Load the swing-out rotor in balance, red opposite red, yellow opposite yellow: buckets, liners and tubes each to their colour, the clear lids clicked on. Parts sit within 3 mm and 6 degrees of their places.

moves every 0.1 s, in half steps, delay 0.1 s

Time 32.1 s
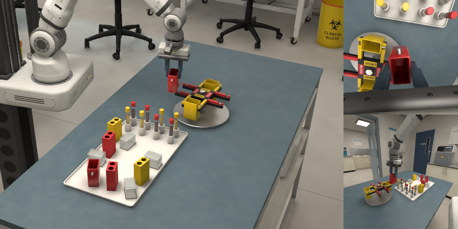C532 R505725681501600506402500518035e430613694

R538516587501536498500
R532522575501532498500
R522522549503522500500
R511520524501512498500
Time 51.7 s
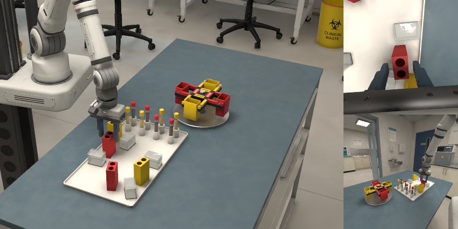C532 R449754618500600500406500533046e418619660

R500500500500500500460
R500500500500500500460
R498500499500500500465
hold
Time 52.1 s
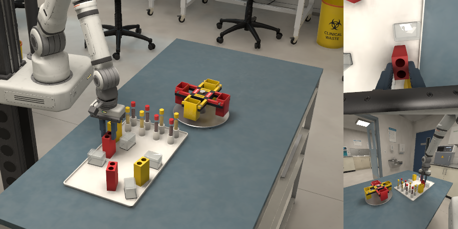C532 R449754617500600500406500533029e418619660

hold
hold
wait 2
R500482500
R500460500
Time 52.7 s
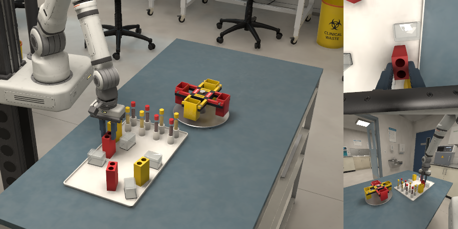C532 R449753617500600500406500533028e418619660

R500426500
R503404505
R520402526
R540418553503502500500
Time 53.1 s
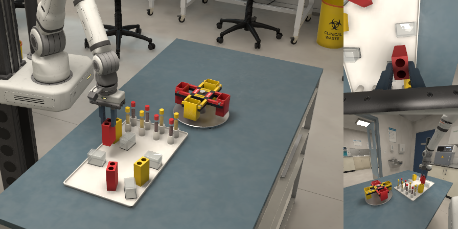C532 R449740618500600500406500533028e412613667

R559438573503504500500
R566454584503506500500
R570468589504506498500
R570474592
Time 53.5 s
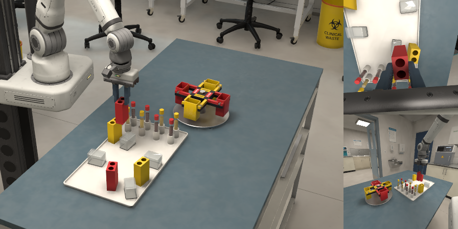C532 R462725634500600501407500536028e409607680

R571480593504504498500
R574482593503504497500
R574486593504506498500
R573488594504506498500
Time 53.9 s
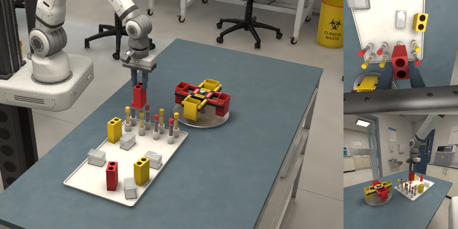C532 R475722650501600502408500539028e412606688

R573492594504506498500
R574494593
R574498593504504498500
R573500594504506498500
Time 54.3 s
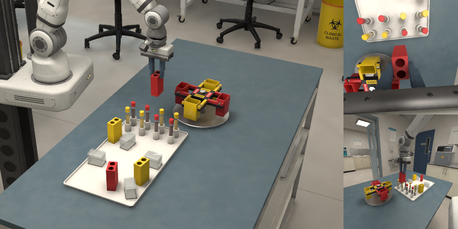C532 R491719672502600504409500542028e417607693

R573502594503506497500
R574506593503504497500
R569514586504504498500
R560518576504504498500
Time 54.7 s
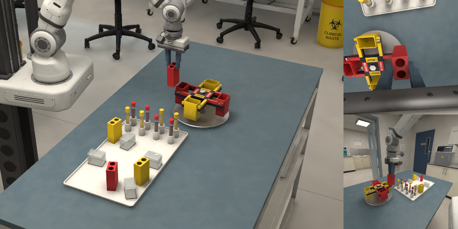C532 R506720692503600506411500545028e426611698

R540520553
R523518529501502498500
R510514510
R505506504
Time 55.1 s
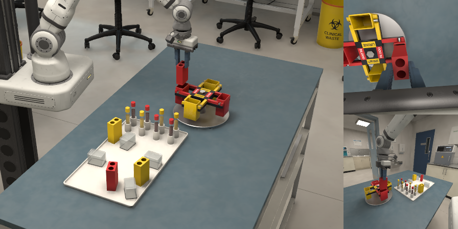C532 R514724701504600507412500547028e434614702

R502502501
hold
hold
hold
R497506500
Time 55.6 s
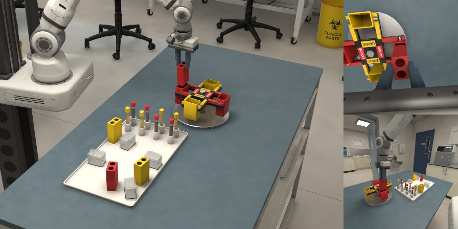C532 R514724701504600507412500547028e435615702

R497512500
R499514502
R500510500
R497506497
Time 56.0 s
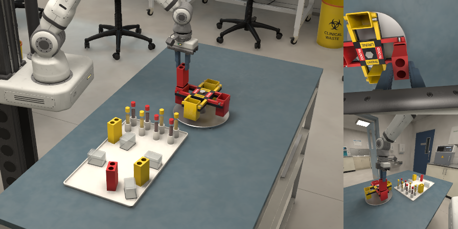C532 R514726702504600507412500547028e435615702

R497506495
R498512499497500500500
R502522504495500503500
R504536508491500505500
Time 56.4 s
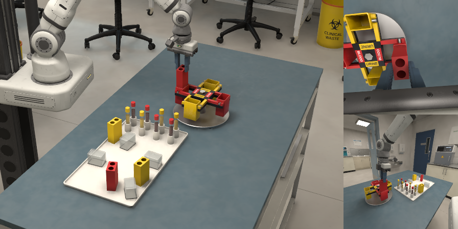C532 R514728701504600507412500547028e436616702

R504550508489500507500
R503558505492500504500
R500558503496500502500
R499544502
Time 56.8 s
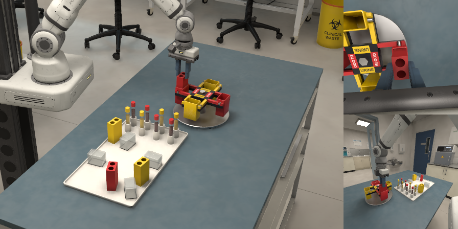C532 R514736702500600501412500547028e443620704

R500528500
R500514500
hold
hold
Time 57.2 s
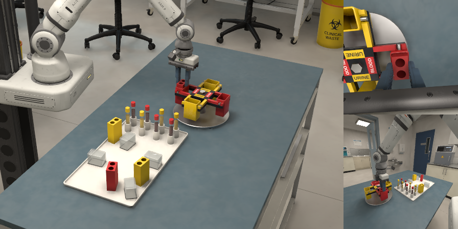C532 R515745703500600500412500547028e447623704

R500500500500500500510
hold
hold
hold
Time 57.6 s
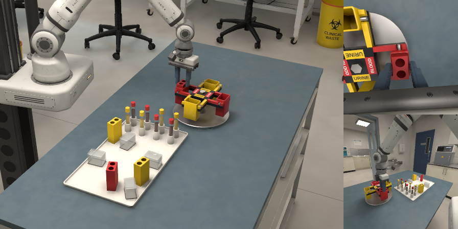C532 R515745703500600500412500547038e447623704

hold
hold
R498482499
R496466492500498500506
R482454462500496500500
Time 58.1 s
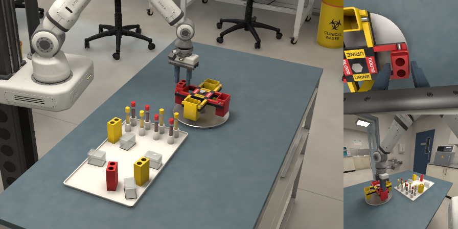C532 R515743702500600500412500547038e446623704

R467454430500494500500
R459462408500492500500
R455474400500492500500
R453486396500492500500
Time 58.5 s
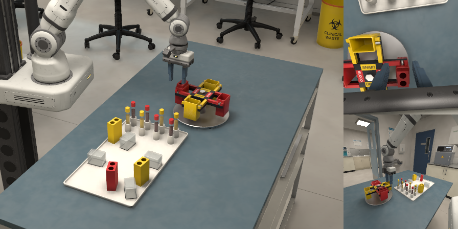C532 R508735688500600500410500543044e438617699

R451492394500490500500
R451496394500490500500
R451498394499490502500
R454500394499490502500
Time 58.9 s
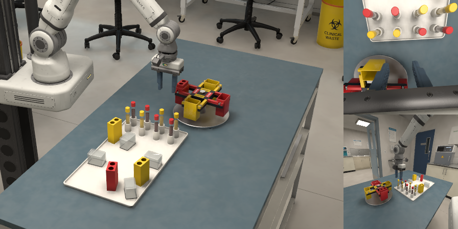C532 R498733666500600501407500537044e432615690

R453502396499490502500
R451504394500492500500
R451504394498492499500
R451506394497490500500
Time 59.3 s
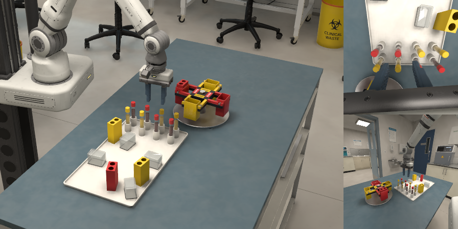C532 R488734644500600501405500530044e428615680

R453508396497490500500
R453510396499492502500
R453512396500492500500
R453512396500490500500
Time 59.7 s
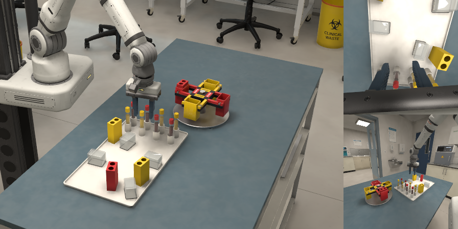C532 R478735622500600500403500524044e425617670

R453514396500490500500
R453516396499490502500
R453518396497492500500
R453520396498492499500
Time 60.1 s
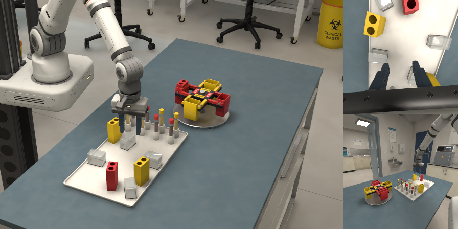C532 R468738600500600501401500517044e423622658

R453522398500492500500
R457526407499492502500
R464526420499492502500
R474524446
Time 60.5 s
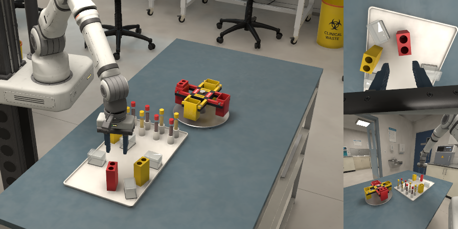C532 R459743580500600501401500511044e420630645

R485518470498498499500
R494512488498498499500
R498506496
hold
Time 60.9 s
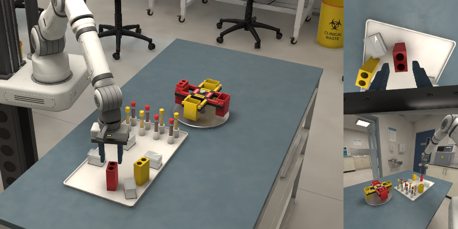C532 R456747574501600500400500509044e420634640

hold
hold
hold
R500512500
R502524501
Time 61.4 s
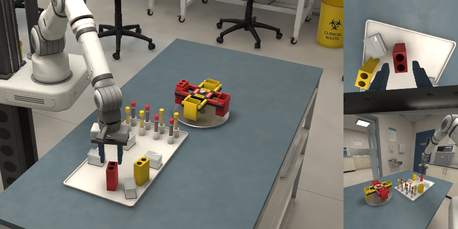C532 R456747574500600500400500509044e420635640

R502532501
R501528498
R500518500
hold
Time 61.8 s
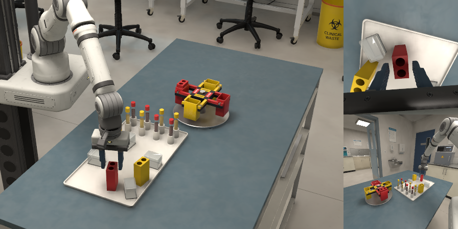C532 R457753574500600500400500509044e421637638

hold
R500498500499500502460
R500498500499500502460
R500500500500500500460
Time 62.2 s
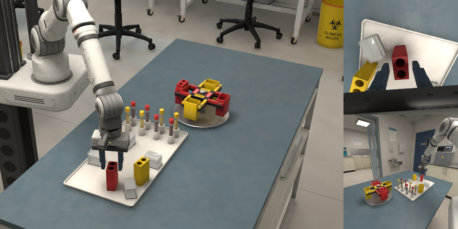C532 R457753574500600500400500509044e421638638

R500500500500500500460
R498500499500500500467
hold
hold
hold
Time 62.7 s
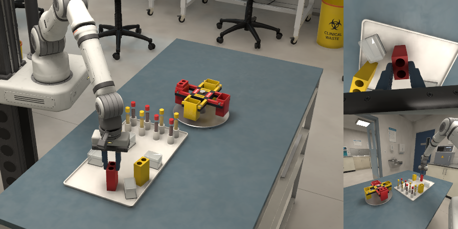C532 R456753574500600500400500509028e421638637

R500482500
R503462503
R513434516500502500500
R527420530500504500500
R545420549503506500500
